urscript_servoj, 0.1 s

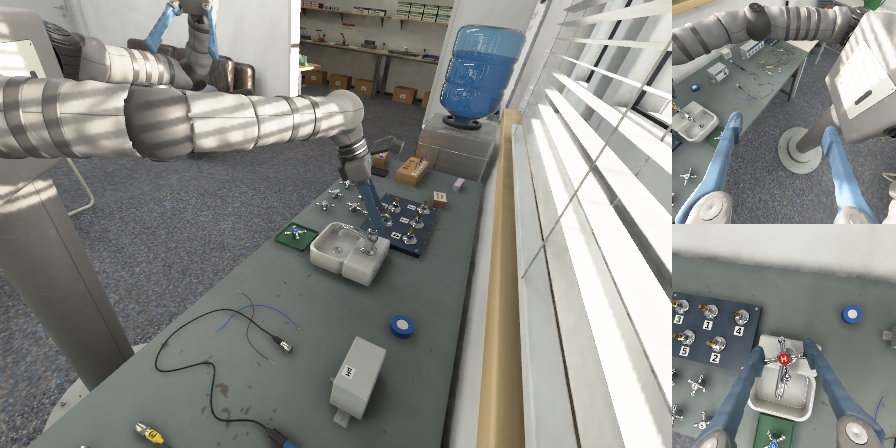R joints 90 1 -98 40 -130 82 35, 799 -68 166, 45 -12 -89, -26 -97 0, 60. L joints 66 48 -16 118 -97 127 -65, 350 172 457, -13 -74 -66, -98 18 -1, 124. Camera 563 -658 555, 18 80 -57, 98 -15 10
servoj([1.5739, 0.0227, -1.7131, 0.6925, -2.2756, 1.4277, 0.6116]) # right
rq_move(132) # right
servoj([1.1586, 0.8344, -0.2824, 2.0524, -1.6853, 2.2239, -1.1271]) # left
rq_move(0) # left

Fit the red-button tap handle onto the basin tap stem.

servoj([1.5647, 0.0221, -1.7138, 0.6909, -2.2785, 1.4182, 0.6178]) # right
rq_move(172) # right
